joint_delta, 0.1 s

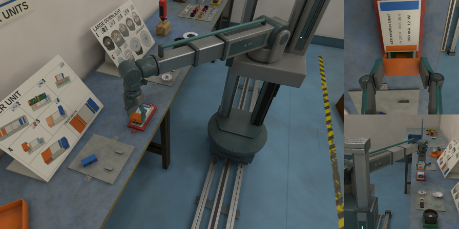R joints 39 92 121 145 0 -92 141, 613 -457 61, 0 0 -100, 1 100 0, 54. Torso joints 531. Base. Camera 1201 -77 780, -65 -24 -72, -34 94 0

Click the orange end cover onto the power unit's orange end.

R500488500500500512500485 B500500500
